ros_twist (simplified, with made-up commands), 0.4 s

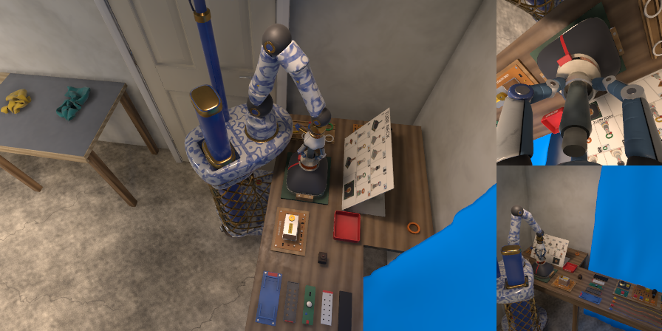R 183 -225 215, -4 5 -100, 98 -17 -4, 43, tips 0 -30 146, 25 14 145, -26 15 146. Base. Camera -348 -826 1366, 19 50 -84, 88 -47 -8

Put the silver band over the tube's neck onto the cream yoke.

twist: {linear: {x: -0.001, y: -0.001, z: -0.012}, angular: {x: -0.05, y: -0.01, z: 0.00}}
gripper: {position: 0.029}
thumb: {thumb_x: 0.000, thumb_y: 0.000, thumb_z: 0.000}
index: {index_x: 0.000, index_y: 0.000, index_z: 0.000}
middle: {middle_x: 0.000, middle_y: 0.000, middle_z: 0.000}
cmd_vel: {linear: {x: 0.000, y: 0.000}, angular: {z: 0.000}}
